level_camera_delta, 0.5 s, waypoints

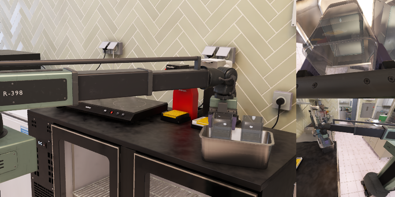R 285 348 1198, 0 100 0, 95 0 -30, 74. Base. Camera 478, 0 21 98, 100 -2 0

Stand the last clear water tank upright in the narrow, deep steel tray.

R500502500500500500520 B500500500
